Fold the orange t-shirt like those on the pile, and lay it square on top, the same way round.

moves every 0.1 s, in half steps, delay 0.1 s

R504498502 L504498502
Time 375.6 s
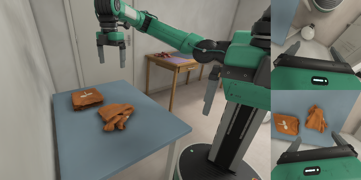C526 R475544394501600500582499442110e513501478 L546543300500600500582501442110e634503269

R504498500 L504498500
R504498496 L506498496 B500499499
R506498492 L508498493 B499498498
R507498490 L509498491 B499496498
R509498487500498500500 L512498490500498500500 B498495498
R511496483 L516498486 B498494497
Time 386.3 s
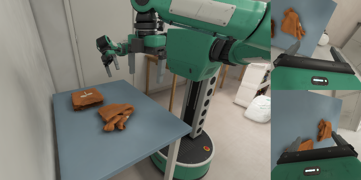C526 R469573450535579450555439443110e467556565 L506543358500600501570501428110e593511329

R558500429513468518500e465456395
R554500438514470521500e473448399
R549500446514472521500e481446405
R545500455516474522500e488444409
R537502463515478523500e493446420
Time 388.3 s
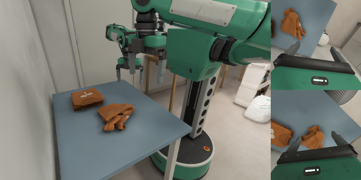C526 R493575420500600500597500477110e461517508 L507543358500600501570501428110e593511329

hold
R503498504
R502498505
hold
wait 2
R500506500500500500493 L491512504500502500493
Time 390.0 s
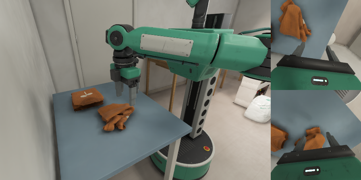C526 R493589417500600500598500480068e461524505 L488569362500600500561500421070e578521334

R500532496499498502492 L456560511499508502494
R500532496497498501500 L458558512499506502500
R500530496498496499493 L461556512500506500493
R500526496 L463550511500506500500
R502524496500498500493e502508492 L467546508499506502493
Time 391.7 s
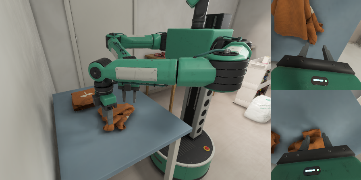C526 R492602415500600500599500483045e461531502 L470594366500600500553500415049e561533344

L504496502
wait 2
L501498503
R502502501 L501504503
R502506501 L501514503
R503510499 L504524502
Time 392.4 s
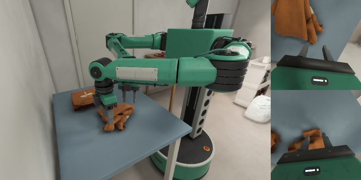C526 R492603415500600500599500483045e461531502 L470594366500600500553500415049e561533344

R503514499 L504530502
R503518499 L504534502
R503518499 L502536501
R503518499 L504538502
R503516499 L504538502
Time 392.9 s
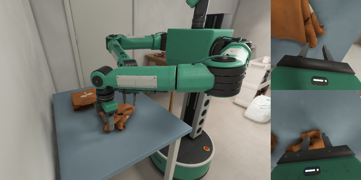C526 R493607414500600500599500483045e462534501 L470602366500600500553500415049e561537344

R503516499 L503532504
R502512501 L502526501
R502508501 L502518501
hold
hold
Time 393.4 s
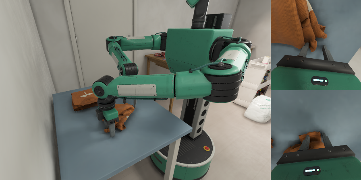C526 R493611414500600500599500483045e462536500 L471611366500600500553500415050e561542344

L502500501
hold
hold
hold
R503498499
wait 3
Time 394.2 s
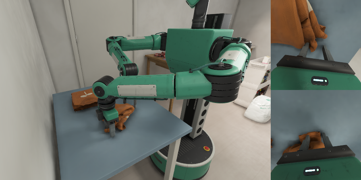C526 R493611413500600500599500483045e462536500 L471611366500600500553500415049e561542344

R501500503
R501502503 L502502501
R500504500
R500506500502498501500 L502504501
R502504501502498501493 L502504501500500500492
R502504501500500500500
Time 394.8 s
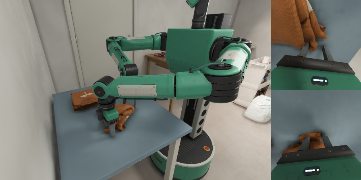C526 R493612413500600500599500484044e462537499 L471611366500600500553500415046e561542344

R501504503500500500497
R501504503
R502504501500500500492 L502504501498500499492
hold
L503504499
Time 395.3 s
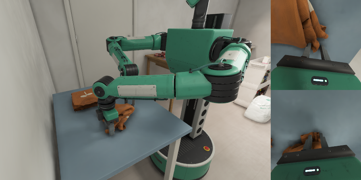C526 R493612413499600500599501484028e462536499 L470611367500600501553501415034e561542344

hold
R502504501499500497492 L503504499498500499491
hold
hold
R504506502
R504506502501500498492 L503504499498500499490
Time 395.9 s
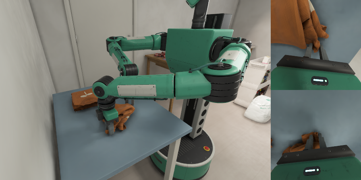C526 R493612413499600500599501484020e462537499 L470611367500600500553500415025e561542344

R504504502
hold
R502504501500500500500
R502504501500500500495 L503506499500500500492
hold
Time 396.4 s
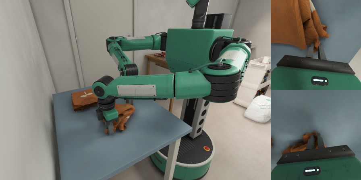C526 R493612413499600500599501484007e462537499 L470611367500600500553500415007e561542344

L503504499
hold
hold
R503506504
hold
R504504502
hold
hold
hold
hold
hold
R501506503
hold
R502504501
hold
hold
L503506499
hold
L503504499
hold
hold
hold
hold
hold
hold
L503506499
hold
L503504499
R501506503
hold
hold
R502504501
hold
L503506499
hold
L503504499
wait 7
L503506499
hold
L503504499
R501506503
hold
hold
R502504501
L502506501
hold
L503504499
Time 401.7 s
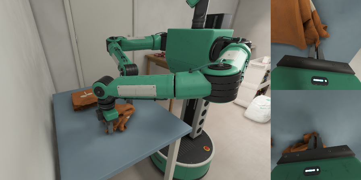C526 R493612413499600500599501484007e462537499 L470611366500600501553500415007e561542344

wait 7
R505502503500502500500 L503500499
R510498503 L504494497
R514490503501506498500 L503482495498500499495
R521482504501508498500 L504470493
R525476504498508499495 L504462491
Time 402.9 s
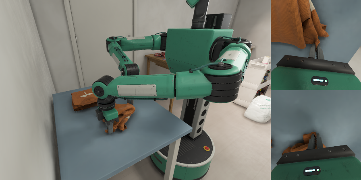C526 R494611413500600500598500482006e462536499 L471610366500600500553500415004e561541344

R526472502498510499500 L505460489
R527470500501512498500 L504458488
R528468498501512498500 L501456489
R531464496500514500500 L502454487499500502500
R533458492500516500500 L498450486
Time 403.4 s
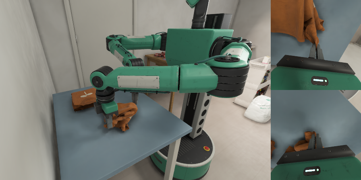C526 R501604413501600500596499472004e463533498 L471599362500600500553500415004e562536343

R539450486500518500500e512470472 L498446481496500503500
R541442480500522500500 L496442478496500503500
R547434474500526500500 L493436474497500505500
R550426472501528498500 L491432473497500505500
R554422469500528500500 L489430472495500506500
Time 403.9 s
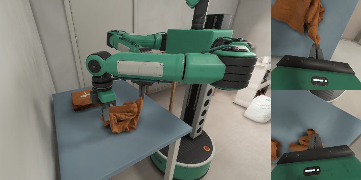C526 R511590409500600500589500455004e466525490 L470585357497600498553500415004e564530342

R555420467500528500500 L488430471495500506500
R554420464500530500500e532452454 L488428471496500507500
R554420464498530499500e536450455 L488430470496500507500
R553422466498530499500 L488432471495500506500
R550426467500528500500 L487436473495500506500
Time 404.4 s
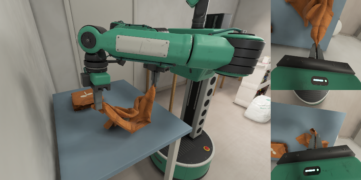C526 R525569399500600500574500433004e474512478 L467566348491599494552500415004e564521342

R547430470500526500500 L488438474495500506500
R542436474498524499500 L491444478496500507500
R538444479498520499500 L491452482497500505500
R529454483500516500500 L494460486496500503500
R518474491500510500500 L496476494
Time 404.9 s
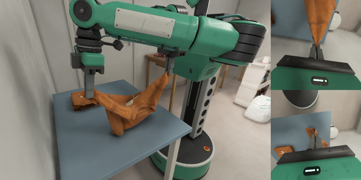C526 R537551391500600500556500417004e485502468 L464551341486599491552500415004e563514344

hold
hold
L501498503
hold
hold
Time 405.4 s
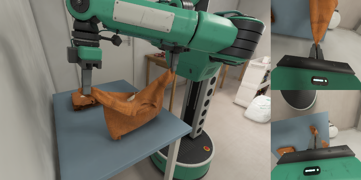C526 R539548390501600500553500415004e487500467 L463548340486598490552499415004e563513345

R500498504
hold
hold
hold
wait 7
R514492489493502496500 L506490487499500502500
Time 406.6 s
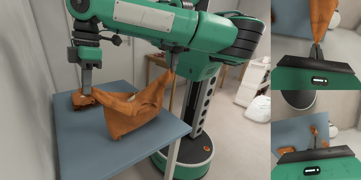C526 R539548390500600500553500415004e487500467 L463548340486598490552499415004e563513345

R531484473487502494500e510498489 L514482471500498504500
R545476460482500491500e515498483 L522476457499496506500
R551472452479500487500e516504481 L523472451499496506500
R550474449478500487500e513510482 L523472449497496505500
R550474449476500486500e514510480 L523474451497496505500
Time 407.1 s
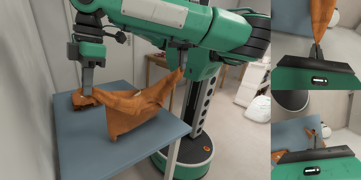C526 R548544381507599489552487415004e490500464 L467544331482598490554501416004e568511342

R549478451476500486500 L524480452
R543484455477500488500 L525486454498498504500
R536496460479500487500 L523496458496496503500
R531506464481500488500 L523506463497494501500
R528518467481500488500 L522516464496494500500
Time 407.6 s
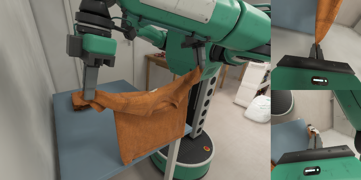C526 R560540368519593469549464420004e493503459 L473540317479597487557501418004e574511338

R528526467483500489500 L524524465494496499500
R526528471482500491500 L523528467495496497500
R525528472484500492500e496530494 L522528471495496497500
R520526479487500491500e500526491 L517522475495496497500
R515520483488500492500 L514518480495496497500
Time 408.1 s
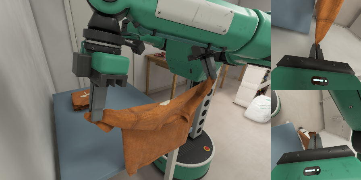C526 R567547359527585456545448427004e493511456 L479547307481597482560497420004e579514335

R511510492 L509510491
R504502500
hold
L501496503
hold
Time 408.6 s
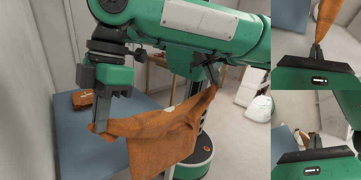C526 R569550356530582451543443430004e493514455 L481550304483596480561495421004e580515334

hold
hold
hold
hold
hold
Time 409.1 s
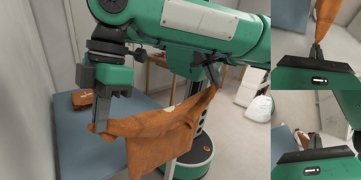C526 R569550356530582451543443430004e493514455 L480550304483596480561495421004e580515334

hold
hold
hold
hold
hold
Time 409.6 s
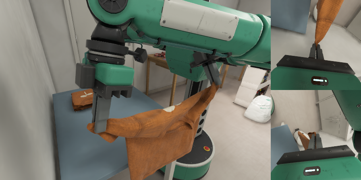C526 R569550356530582451543443430004e493514455 L480550304483596480561495421004e580515334

hold
hold
hold
hold
hold
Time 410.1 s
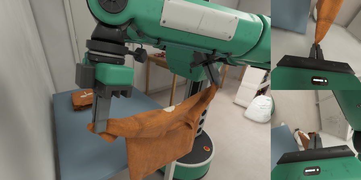C526 R569550356530582451543443430004e493514455 L480550304483596480561495421004e580515334

hold
hold
R499516506 L501514507
R497534510 L500534509497500501500
R495550513 L500550509496500498500
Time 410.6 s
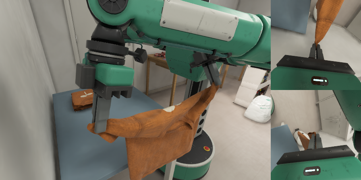C526 R569551356530582451543443430004e493514455 L480551305482596480561495421004e581515334

R495556515 L500556509496498498500
R494560517 L498560513496498498500
R495564520e484530510 L497562514496500498500
R494562521 L496560516496500498500e493522501
R491558522 L495560518496500498500e492518503
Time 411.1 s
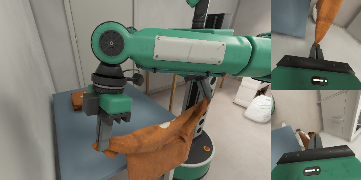C526 R567567360530582451543443430004e489522457 L480567307484596477562491422004e581522332

R488558528 L493556523496500500500e487522503
R486558531501500503500 L490556529496500500500
R484558537503500504500 L485556535496500500500
R481556542505500503500 L481556542
R477554546507500504500 L477554549497500501500
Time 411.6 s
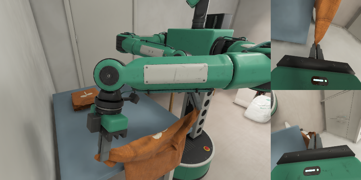C526 R564583367529583452544444430004e484529461 L477583313485595473562488422004e579527333

R476548548507500504500e478514525 L475548550495502502500
R475540550505500503500e477506529 L475538550
R476528548505500503500e476506530 L475526550497502501500
R476518548505500503500e478500529 L475516550
R475512550504500504500e477502533 L476512548500502500500
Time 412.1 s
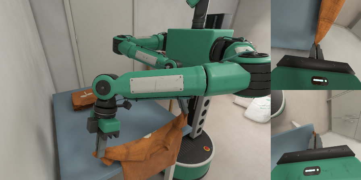C526 R557595379527586457545449427004e478532468 L470595325484594471561486422004e572532336

R475506550504500504500e476500535 L474506547501502503500
R474502552505500503500e478494536 L472500551501504503500
R473506554505500503500e476494539 L473502554501504503500
R471506553505500503500e478496540 L473504554502504501500
R471502553505500503500e476492544 L471500553502504501500
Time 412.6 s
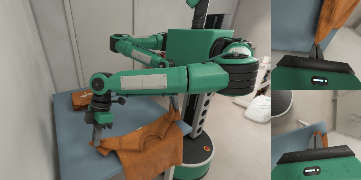C526 R550598392524589460546454424004e472531478 L463598338482594472559487420004e565534341

R472504555e477492546 L472504555504504502500
R471500553504500502500e479492546 L470500554503504504500
R473502554505500503500 L473502554503504504500
R474504552505498503500 L472502551504504502500
R472502551505498503500 L473500549504504502500
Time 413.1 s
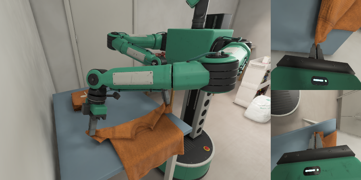C526 R542599406522591464547458423004e466529490 L455600353479595475556491418004e558535347

R473504549504500502500 L475502550503504504500
R477504546504500502500 L477502546503504504500
R478506543503500504500e489496539 L477504542
R478506540503500504500e488492541 L478506540504502502500
R478508538504500502500 L480508539
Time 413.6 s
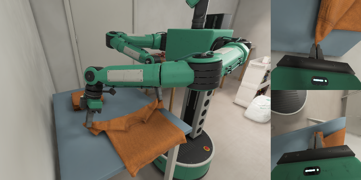C526 R535601418520592467549461422004e461528502 L448601365477595478554494416004e551537353

R479512537504500502500 L481510538503502504500
R479516537504500502500 L481516538503502504500
R480518535504500502500 L483518534504500502500
R484520532 L484518532504500502500
R485520530502500501500 L485518530
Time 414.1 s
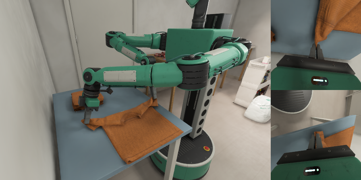C526 R528605428519593469549464421004e459529512 L442605375475595481553497415004e545540359

R487516527e498504526 L487516527503500504500
R489512521502500501500 L491512522
R495506511 L496504512
hold
hold
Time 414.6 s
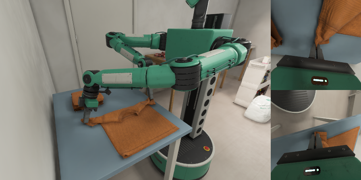C526 R525609434518594470549465420004e458530519 L439609381473595483553500415004e542543364

hold
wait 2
R503500499
R504500497
hold
hold
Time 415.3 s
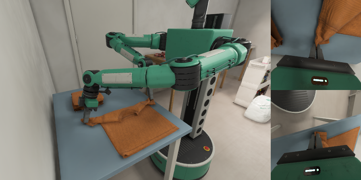C526 R525609433518594471549465420004e458530519 L439609381473595483553500415004e542543364

R502498501
R502498501499500502511 L502498501500500500511
hold
R502498501502500501517 L502498501500502500517
hold
R503498499500500500500
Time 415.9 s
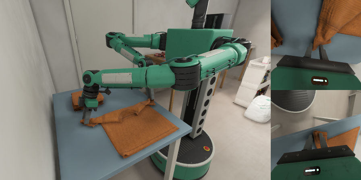C526 R525609434518594471549466420031e458530518 L439609381473595483552500415030e542543364

R502492501 L503492499
R501484503502500501503 L503482499501500498503
R502472505504500502500 L503470499504500496500
R502460505504500504500 L503462499505500494500
R500460504506500505500 L504460497504500493500
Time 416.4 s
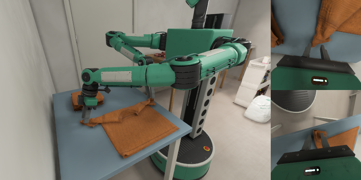C526 R525606434517594472550467420034e458528518 L439606381475596485552500415033e542541364

R501466503508500506500 L504466497504500493500
R499476497508502506500 L508476497506500492500
R494486490508502506500 L517486497506500492500
R488492478507500508500e507482468 L530492499505500489500
R481494466508500511500e511478456 L542492501506500487500
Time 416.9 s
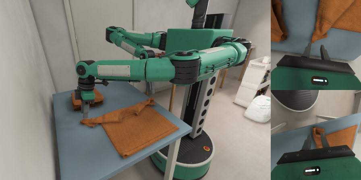C526 R524598434512597478550475417034e460520515 L440598380482598489552500415033e541538364

R477494457509500513500 L553492502509500487500
R472496450509502513500 L561494504510500485500
R470494444508502515500 L563496503510500485500
R469494442508500515500 L564496506510500485500
R468494444508500515500 L564494506510500485500
